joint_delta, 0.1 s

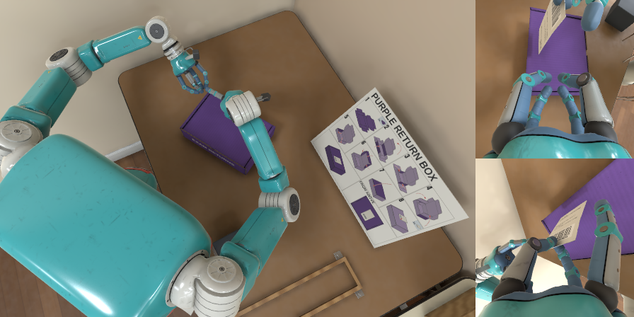R joints 51 14 -28 107 -139 98 56, 490 -17 204, 38 43 -82, -91 1 -41, 0, tips 0 -4 122, 76 0 122, 0 5 122, -83 0 119. L joints 57 42 -43 83 -75 77 -91, 498 109 173, -14 -70 -70, -62 -49 62, 18, tips 0 16 123, 15 0 123, 0 -15 123, -15 0 123. Torso joints 413. Base. Camera 109 -288 1018, 27 18 -94, 53 -85 -1

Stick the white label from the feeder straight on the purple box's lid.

R468510476511487468501500t500510494i501500499m500485491r498500499 L500500500501500499501500t500500500i500500500m500500500r500500500 B501500499
